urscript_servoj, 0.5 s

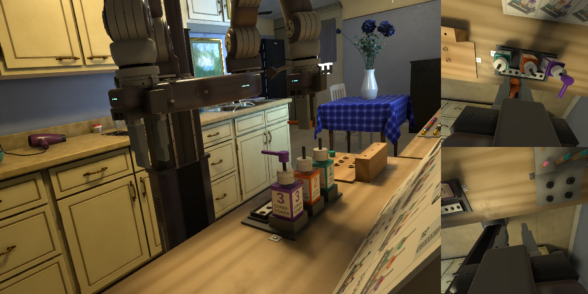R joints 39 10 39 112 0 20 -40, 285 -374 228, -1 1 -100, 1 -100 -1, 30. L joints -29 24 30 100 -1 25 28, 380 15 217, 0 1 -100, -2 -100 -1, 22. Torso joints 880. Base. Camera 715 -634 347, -69 69 -23, 72 68 -11
servoj([0.6881, 0.1737, 0.6851, 1.9493, -0.0011, 0.3417, -0.7018]) # right
rq_move(173) # right
servoj([-0.5010, 0.4258, 0.5314, 1.7428, -0.0151, 0.4418, 0.4931]) # left
rq_move(195) # left
set_torso([0.880])
set_base([0.000, 0.000, 0.0000])

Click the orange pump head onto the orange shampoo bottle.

servoj([0.6886, 0.1720, 0.6854, 1.9513, 0.0016, 0.3413, -0.7048]) # right
servoj([-0.5694, 0.5035, 0.4950, 1.6423, 0.0028, 0.4916, 0.5808]) # left
rq_move(216) # left
set_base([0.000, 0.000, -0.0003])
